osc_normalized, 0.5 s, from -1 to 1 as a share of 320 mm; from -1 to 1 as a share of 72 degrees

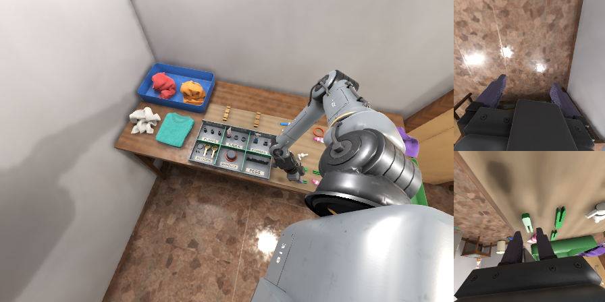R -18 -466 55, -58 -15 -80, 26 -97 0, 30. L 300 400 179, 0 0 -100, 100 0 0, 94. Base. Camera 190 -54 930, 21 -38 -90, -87 -48 0

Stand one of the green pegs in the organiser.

[-0.002, 0.000, -0.078, 0.000, 0.000, 0.000, 0.36, 0.000, 0.000, 0.000, 0.000, 0.000, 0.000, -1.00, 0.000, 0.000, 0.000]
